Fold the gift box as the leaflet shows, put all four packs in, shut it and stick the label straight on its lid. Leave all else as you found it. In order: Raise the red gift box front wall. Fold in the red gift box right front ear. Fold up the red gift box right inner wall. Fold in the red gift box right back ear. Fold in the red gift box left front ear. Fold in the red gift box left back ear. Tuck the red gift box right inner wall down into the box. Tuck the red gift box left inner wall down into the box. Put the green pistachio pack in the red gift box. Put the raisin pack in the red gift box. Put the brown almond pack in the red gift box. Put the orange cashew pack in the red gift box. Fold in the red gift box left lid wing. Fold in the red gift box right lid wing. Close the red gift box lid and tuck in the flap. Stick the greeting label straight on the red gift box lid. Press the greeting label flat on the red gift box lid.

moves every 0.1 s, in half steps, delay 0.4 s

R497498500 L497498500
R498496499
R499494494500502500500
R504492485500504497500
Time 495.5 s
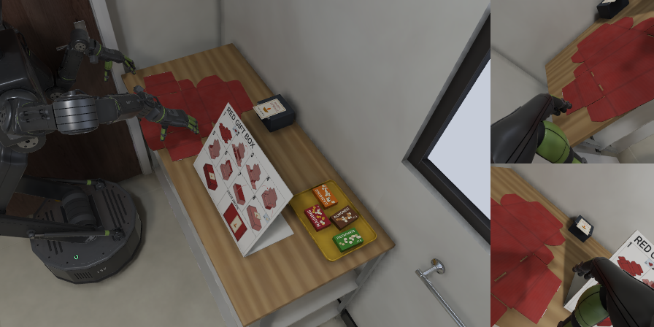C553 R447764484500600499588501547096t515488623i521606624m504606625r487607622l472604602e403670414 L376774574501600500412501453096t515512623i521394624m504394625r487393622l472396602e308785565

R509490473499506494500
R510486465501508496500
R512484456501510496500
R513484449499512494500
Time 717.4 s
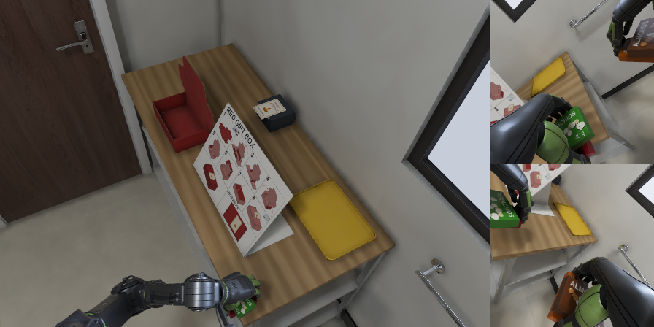C553 R542772297501600501551498586081t515498625i521596627m504593625r487593621l473592608e530778223 L503771334501600500414500448080t515499625i521405626m503404625r487404621l472407608e428772340

Lt501490501 B502513497
B503518496
Ri500498500r501497500 B504523496
Rm500493500 B504528496
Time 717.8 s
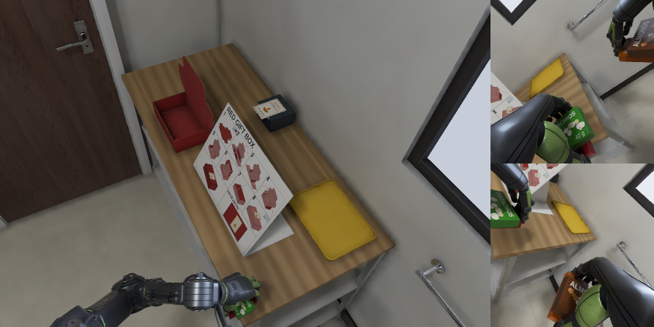C553 R542772297501600501552498585081t515498625i521596627m504593625r487593621l473592608e528778225 L504771334500600500414500449080t515499625i521405626m503404625r487404621l472407608e427772342

Rl499501500 B505532494
Rt500511501 B506535493
B507539493
B507542493
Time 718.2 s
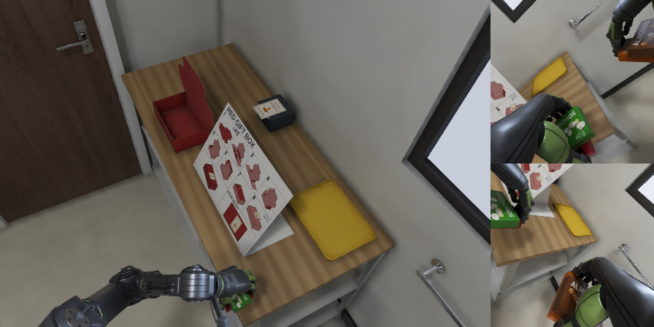C553 R537772303501600501553498585081t515498625i521595627m504593625r488594622l473592608e522778232 L500770341500600500413500450080t516500625i521405626m503404625r487404621l472407608e422772350

Lt498490501r501503501 B508546492
B508550491
B509553490
B509556490
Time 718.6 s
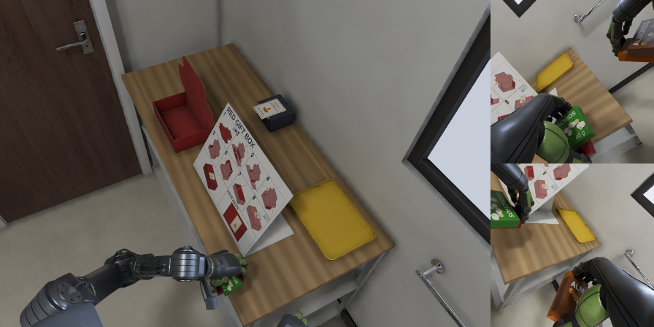C553 R530772315501600501555498584081t516498625i521595627m504593625r488594622l472593608e513778245 L493771353500600500412500452080t516500625i521405626m503404625r487404621l472407608e416772365

Lt500490501r500502500 B510558489
B510561489
B511563489
Rt498511501 B511565488
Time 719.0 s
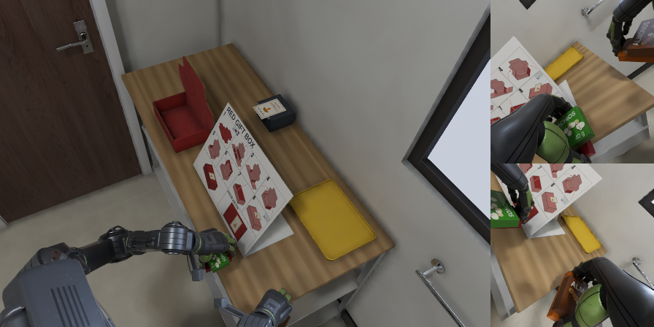C553 R519772331501600501557498582081t516498625i521595627m504593625r488593622l472593608e500778262 L484770371500600500411500455080t515500625i521405626m503404625r488404622l472407608e407772385

B511566488
B511567488
B512568487
B512569487
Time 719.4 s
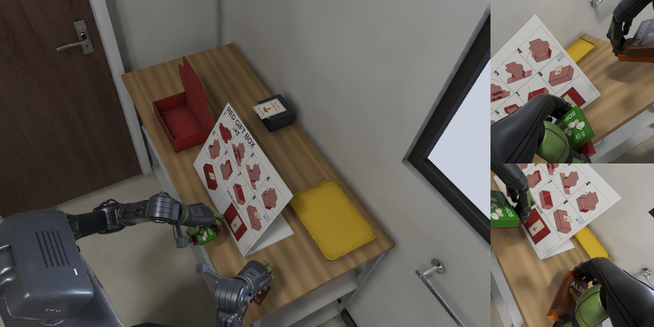C553 R507772352501600501560498580081t516498625i521595627m504593625r488594622l472593608e486778284 L473770393500600500409500458080t515500625i521405626m503404625r488404622l472407608e396772410

B512570487
B512570488
B512570488
B512569488
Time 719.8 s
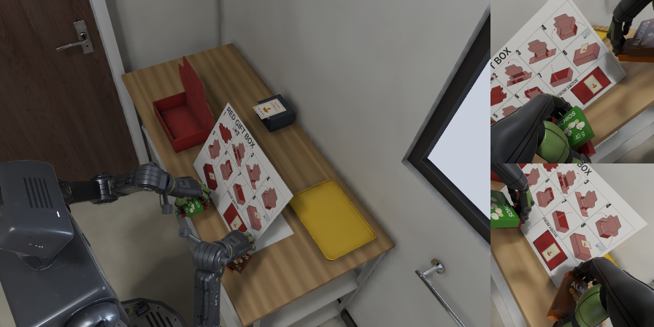C553 R495772375501600501563498578081t516498625i521595627m504593625r488594622l472593608e471778308 L462770417500600500408500461080t515500625i521405626m503404625r488404622l472407608e387772438

B512568487
B511566487
B511565488
B511564489
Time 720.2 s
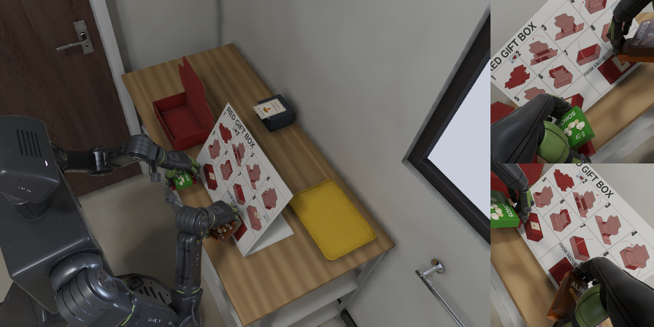C553 R483772400501600501566498575081t516498625i521595627m504593625r488594622l472593608e457778334 L452771443500600500406500465080t515500625i521405626m503404625r488404622l472407608e377772466

B510562489
B510559489
B510557489
B509555490
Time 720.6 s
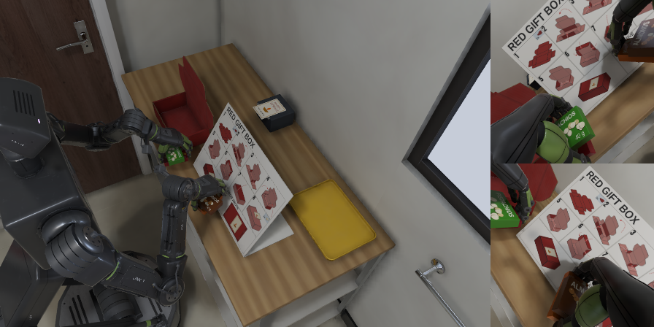C553 R473772423501600501569498573081t516498625i521595627m504593625r488594622l472593608e444778358 L444771468500600500405500468080t515500625i521405626m503404625r488404622l472407608e370772493

L500498497 B508551491
B508547492
B508544492
B507541492
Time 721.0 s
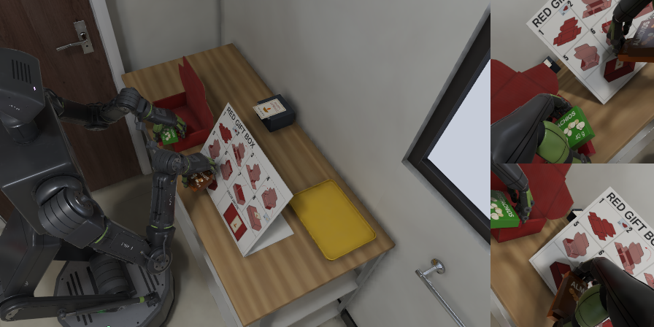C553 R465772444501600501571498570081t516498625i521595627m504593625r488594622l472593608e434778379 L437771490500600500404500472080t515500625i521405626m503404625r488404622l472407608e364772517

Rt497511501m501493500r500497500 B506537493
B505533494
B505529495
B504524496
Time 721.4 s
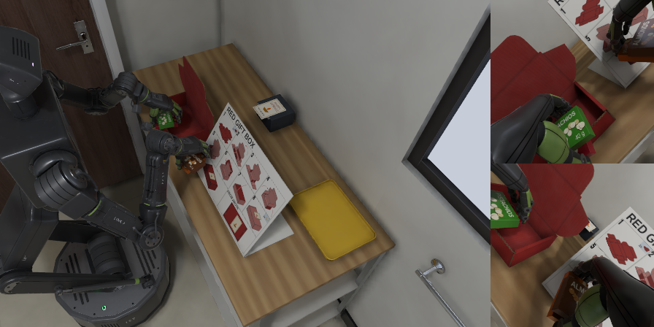C553 R459772462501600501573498568081t516498625i521595627m504593625r488594622l472593608e427778397 L432771508500600500403500474080t515500625i521405626m503404625r488404622l472407608e360772536

R500498497 B503520497
B502516497
B502511497
B501506499
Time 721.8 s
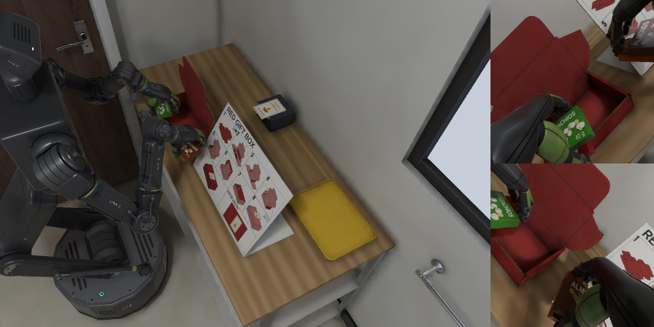C553 R455772473502600501574498567081t515498625i521595627m504593626r488594622l472593608e422778408 L429771520500600499403500476080t515500625i521405626m503404625r488404622l472407608e358772549

hold
Rt499511501
hold
hold
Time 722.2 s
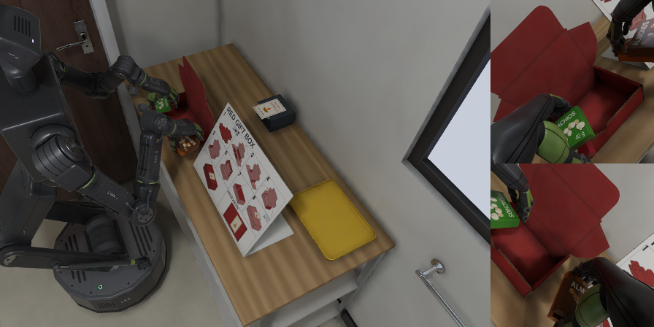C553 R453772478502600501575498567081t515498625i521595627m504593626r488594622l472593608e420778412 L428771525500600499403500477080t515500625i521405626m503404625r488404622l472407608e357772553

hold
hold
B495503500
Rt500511501 B484508501
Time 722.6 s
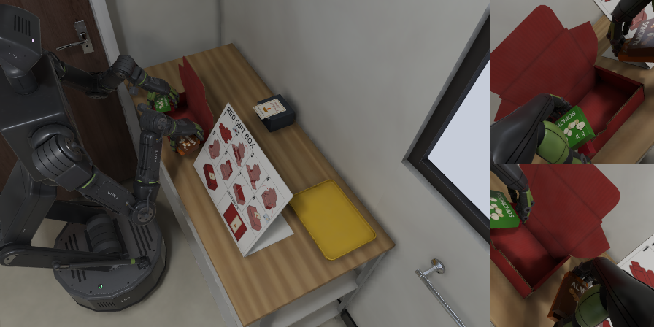C553 R453772478501600501575498567081t515498625i521595627m504593626r488594622l472593608e420778413 L428771525500600500403500477080t515500625i521405626m503404625r488404622l472407608e357772553

Lm501502500r499502500 B474512501
B473513501
B483509501
hold
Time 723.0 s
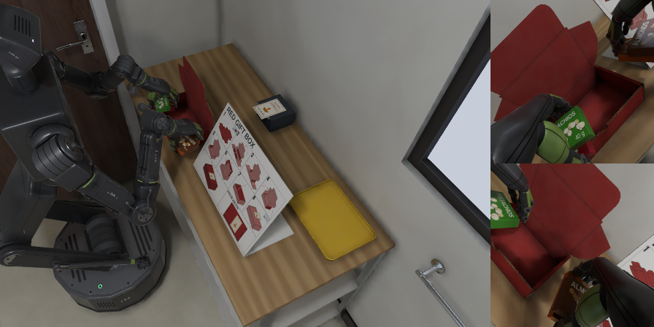C553 R453772478501600501575499567081t515498625i521595627m504593626r488594622l472593608e417778413 L427771525500600500403500476080t515500625i521405626m503404625r488404622l472407608e353772554

hold
hold
hold
hold
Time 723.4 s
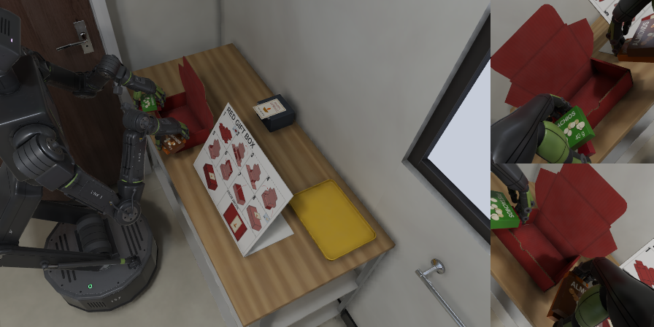C553 R439771479502600501574497567081t516498625i521595627m504593626r488594622l472593608e408778413 L413770525501600500403501476080t515500625i521405626m504404625r487404622l472407608e344772554

hold
hold
hold
hold
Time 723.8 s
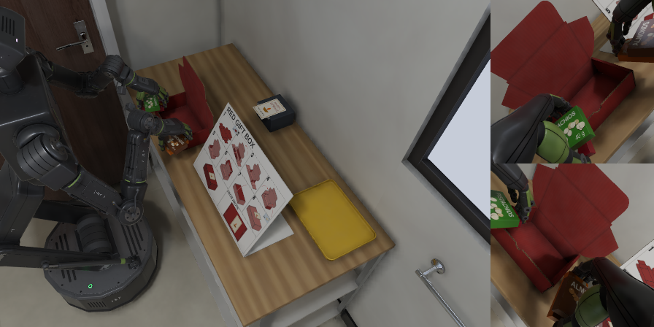C553 R443772479501600501574499567081t516498625i521595627m504593626r488594622l472593608e409778413 L417771526500600500403500476080t515500625i521405626m504404625r487404622l472407608e345772554

L504498501500498500500
L529498505501490498500
L557498512501482498500
L571498514501478498500
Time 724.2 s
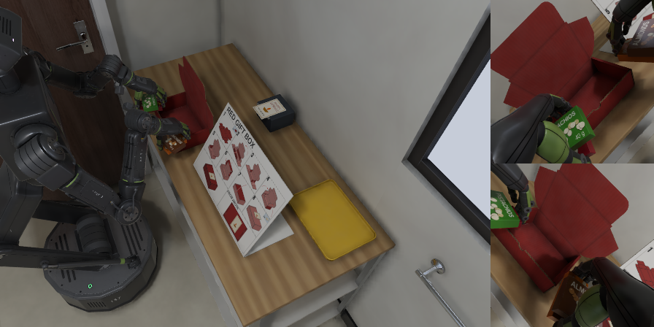C553 R442772479501600501574498567081t516498625i521595627m504593626r488594622l472593608e409778413 L416771526500600500403500476080t515500625i521405626m504404625r487404622l472407608e345772554

L571500517501478498500
L560508515501480498500
L542520511501484498500
L522536508
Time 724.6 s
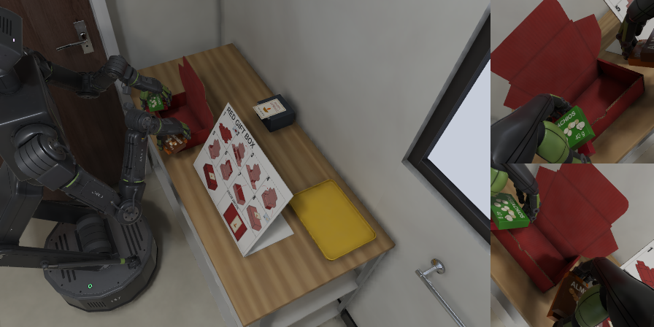C553 R442772479501600501574498567081t516498625i521595627m504593626r488594622l472593608e409778413 L425771528501600500406501467080t515500625i521405626m504404625r487404622l472407608e352770551

L507548503
L500554500501498498500
L499554502
L497542500
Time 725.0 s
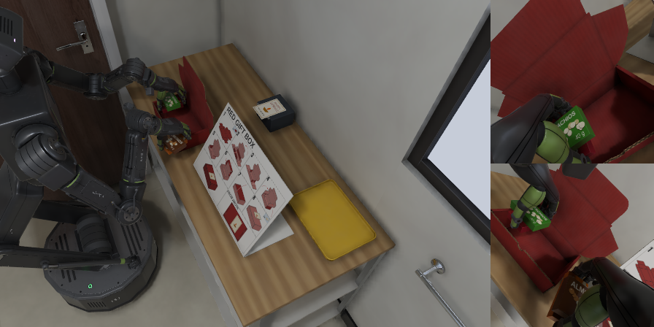C553 R442772479501600501574498567081t516498625i521595627m504593626r488594622l472593608e409778413 L437774530501600501411501455080t515500625i521405626m504404625r487404622l472407608e357770548

L497530500t501490501r501503500
L498526499
L498524499
L498514499
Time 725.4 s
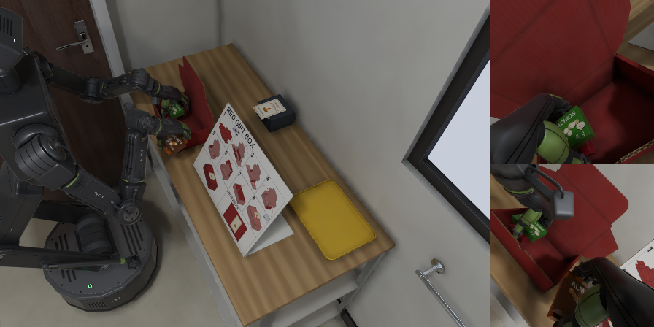C553 R442772479501600501574498567081t516498625i521595627m504593626r488594622l472593608e409778413 L438786531501600501411502454080t515500625i521405626m504404625r487404622l472407608e352773547

hold
hold
Lt499493500i500504500m500502500
Lt500498500i500501500m500501500r500501500
